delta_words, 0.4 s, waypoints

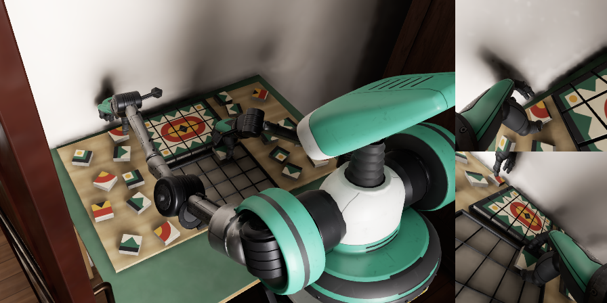R 57 1012 971, -1 100 2, -52 -2 85, 45, tips 15 16 124, 24 76 125, 6 76 125, -10 43 56, -22 42 51. L -270 1007 1052, -5 100 7, 57 8 -82, 57, tips 15 -11 124, 24 -82 126, 6 -83 125, -10 -40 66, -21 -39 60. Base. Camera 1070, 5 72 69, 100 -7 0

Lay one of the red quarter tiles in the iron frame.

R right 1 down 19 near 1 close 15t501521496i499489498m500489497r500500500l500500500 L left 5 down 26 near 5 ccw 1 open 1t500500500i500500500m500500500r500500500l500499500 B500500500
